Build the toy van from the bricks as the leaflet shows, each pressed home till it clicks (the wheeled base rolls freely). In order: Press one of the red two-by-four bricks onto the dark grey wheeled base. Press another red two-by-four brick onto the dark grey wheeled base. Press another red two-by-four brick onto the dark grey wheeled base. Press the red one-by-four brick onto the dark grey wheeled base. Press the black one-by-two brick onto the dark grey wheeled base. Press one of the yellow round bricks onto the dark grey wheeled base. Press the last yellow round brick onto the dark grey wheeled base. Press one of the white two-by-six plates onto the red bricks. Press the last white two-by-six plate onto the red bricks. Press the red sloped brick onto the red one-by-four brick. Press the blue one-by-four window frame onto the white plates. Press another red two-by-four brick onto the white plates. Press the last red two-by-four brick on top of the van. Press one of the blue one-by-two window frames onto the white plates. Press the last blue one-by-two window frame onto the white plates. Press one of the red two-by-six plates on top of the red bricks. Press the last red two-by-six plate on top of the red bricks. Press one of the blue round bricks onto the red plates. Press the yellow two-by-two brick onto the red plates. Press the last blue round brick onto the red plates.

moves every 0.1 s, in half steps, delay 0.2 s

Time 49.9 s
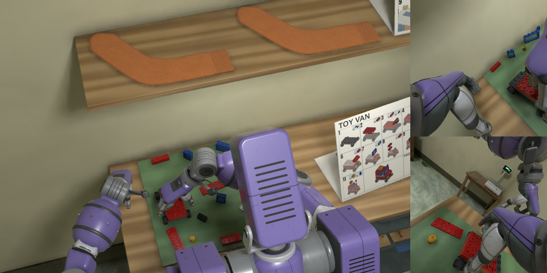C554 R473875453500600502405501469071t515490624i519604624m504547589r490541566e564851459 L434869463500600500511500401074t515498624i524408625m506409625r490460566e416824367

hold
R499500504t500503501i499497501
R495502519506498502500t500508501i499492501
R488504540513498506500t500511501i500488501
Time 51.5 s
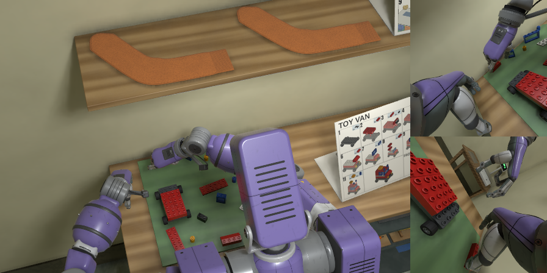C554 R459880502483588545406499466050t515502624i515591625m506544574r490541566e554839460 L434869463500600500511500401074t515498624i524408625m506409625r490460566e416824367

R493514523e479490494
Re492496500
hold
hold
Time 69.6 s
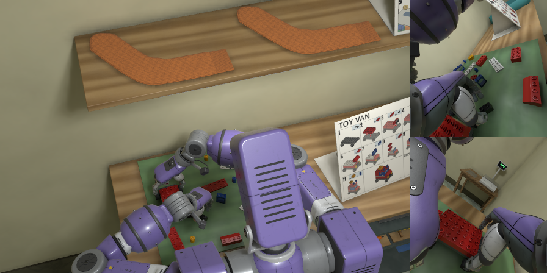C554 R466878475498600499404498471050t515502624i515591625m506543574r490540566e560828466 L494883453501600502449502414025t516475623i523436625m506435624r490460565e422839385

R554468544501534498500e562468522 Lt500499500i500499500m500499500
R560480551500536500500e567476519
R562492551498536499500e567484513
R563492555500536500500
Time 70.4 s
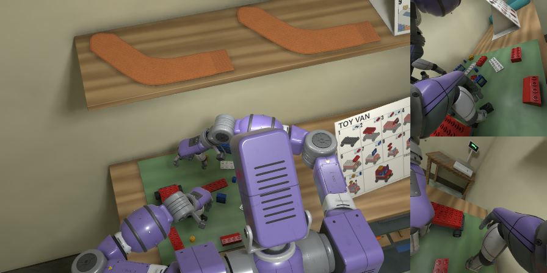C554 R487869493500600500401500514050t515502624i515591625m506543574r490540566e584819471 L494883453501600502449502414026t515475624i524433625m506433625r490460566e422839385

R523500521500506500500
hold
R500500500
hold
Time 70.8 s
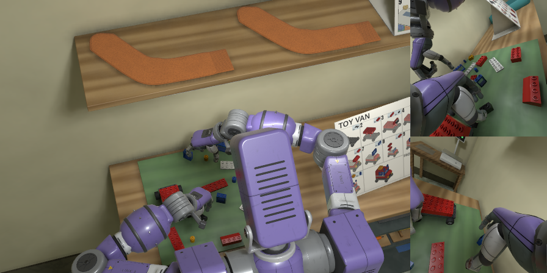C554 R494869499500600500403500524050t515502624i515591625m506543574r490540566e589819471 L494883453501600502449502414026t515475624i524433625m506433625r490460566e422839385

L500502500
L500512500
L500524500500498500500
L500528500
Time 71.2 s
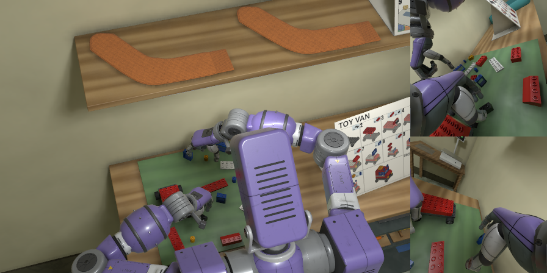C554 R495869499500600500403500524050t515502624i515591625m506543574r490540566e589819471 L494884453501600502449502414026t515475624i524433625m506433625r490460566e422840385

L500526500t500498500i500503500m500502500
L501520498t500495500i500505500m500505500
L500512500i500505500
Lt499496500i500505500m500505500
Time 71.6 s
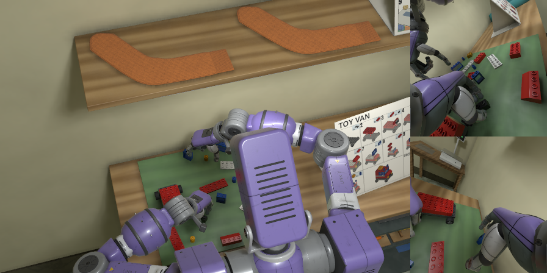C554 R494869499500600500403500524050t515502624i515591625m506543574r490540566e589819471 L494889453501600502450502414022t516473624i524436625m506435625r490460566e423842384

L500502500t499496500i500505500m500505500
Li500505500m500505500
Lt500501500i500506500m500505500
Lt501495499i500502499m500502499
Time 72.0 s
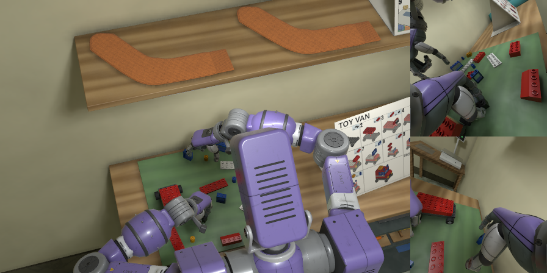C554 R494869499500600500403500524050t515502624i515591625m506543574r490540566e589819471 L494889453501600502450502414013t515469624i524441626m506440626r490460566e423842384

Lt501489497i499503498m500503498r500500497
Lt502483495i499504497m500504497
Lr500500497
L502498501i499508498m499507497r500500497
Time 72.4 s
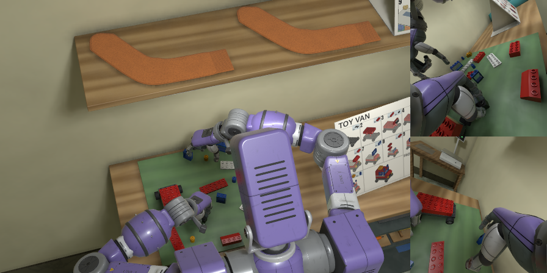C554 R494869499500600500403500524050t515502624i515591625m506543574r490540566e589819471 L494889453501600502450502414011t515468624i524441625m507441625r490460564e423842384

L516484501500504500500t501487496
L537470500498512499500r500500497
L566472500498520499500
L585484501498524499500r500499497
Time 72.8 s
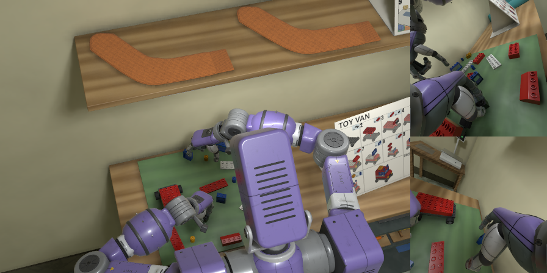C554 R494869499500600500403500524050t515502624i515591625m506543574r490540566e589819471 L499886453501600501445501416011t515467624i524442626m506441625r490460560e424843387

L579502502500520500500
L558512502500512500500e529518544
L529512500r500499498
hold
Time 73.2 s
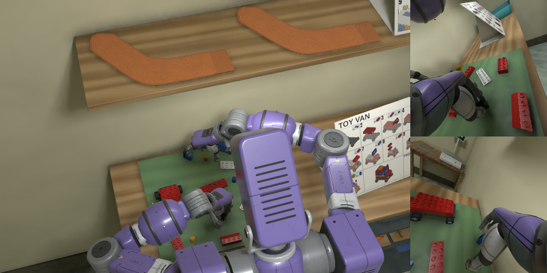C554 R495869499500600500403500524050t515502624i515591625m506543574r490540566e589819471 L512886453501600500436501423011t515467624i524442626m506441625r490459558e431847399

hold
hold
L498508499501502496500
L499516498503502497500
L499518498503502497500
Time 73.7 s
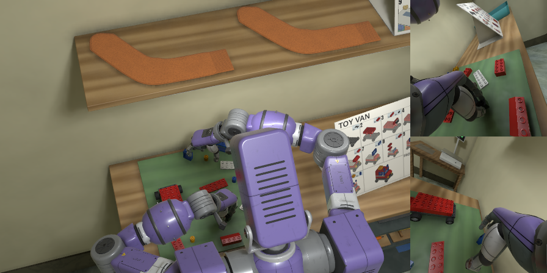C554 R494869499500600500403500524050t515502624i515591625m506543574r490540566e589819471 L514887453502600501435501424011t515467624i524442626m506441625r490458556e431848399

L500514500
hold
L500502500
hold
